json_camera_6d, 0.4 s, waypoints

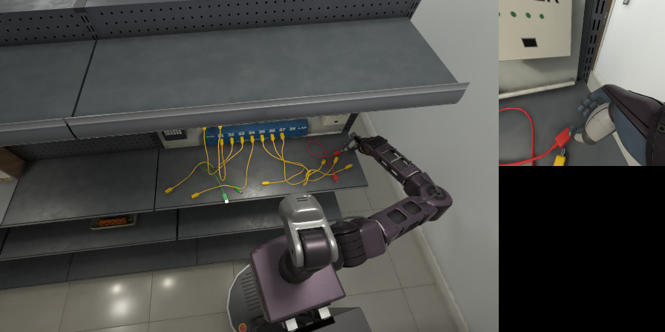R 426 -84 1106, -48 32 82, 56 -61 57, 30, tips 13 19 104, 17 61 105, 3 61 106, -12 70 104, -23 62 92. Base. Camera 2001, -1 -50 -87
{"arm": {"position": [0.426, -0.084, 1.106], "rotation": [-0.675, -0.729, -0.112, 0.559, -0.605, 0.567], "gripper": 0.030, "thumb": [0.013, 0.019, 0.104], "index": [0.017, 0.061, 0.105], "middle": [0.003, 0.061, 0.106], "ring": [-0.012, 0.070, 0.104], "little": [-0.023, 0.062, 0.092]}, "base": [0.000, 0.000, 0.000]}

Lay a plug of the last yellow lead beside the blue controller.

{"arm": {"position": [0.428, -0.070, 1.085], "rotation": [-0.854, -0.500, -0.141, 0.367, -0.772, 0.519], "gripper": 0.021, "thumb": [0.013, 0.026, 0.103], "index": [0.017, 0.056, 0.104], "middle": [0.003, 0.057, 0.104], "ring": [-0.011, 0.058, 0.102], "little": [-0.023, 0.060, 0.092]}, "base": [0.000, 0.000, 0.000]}
